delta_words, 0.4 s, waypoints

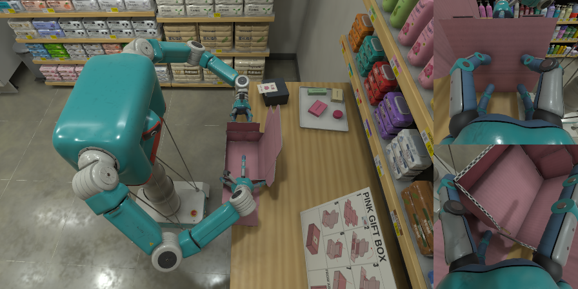R 59 984 461, 6 70 71, 100 1 -8, 126, tips 0 -86 116, 100 0 105, 0 94 110, -47 0 123. L 64 944 696, -6 26 -96, -73 -67 -13, 67, tips 0 40 123, 40 0 123, 0 -40 123, -40 0 123. Base. Camera 1891, -4 84 54, 100 5 0

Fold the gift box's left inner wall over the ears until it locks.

R down 4 tipaway 0t501503502i500500499m503497502r483500498 L up 1 near 2 tipaway 0 open 1t500500500i500500501m500500500r500500500 B500500500
